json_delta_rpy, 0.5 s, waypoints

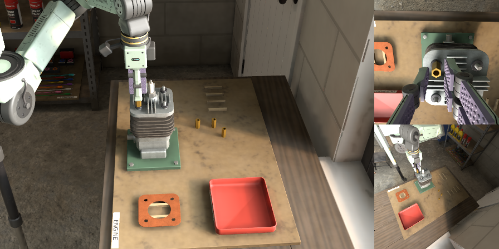R 558 5 250, 0 0 -100, -1 100 0, 21. Base. Camera 593 -1036 1005, 7 76 -64, 100 -7 2

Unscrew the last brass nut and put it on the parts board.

{"arm": {"position": {"x": -0.4, "y": -0.3, "z": -14.7}, "rotation": {"roll": -0.2, "pitch": 0.1, "yaw": 0.2}}, "base": {"forward": -0.3, "left": -0.3, "turn_left": 0.0}}
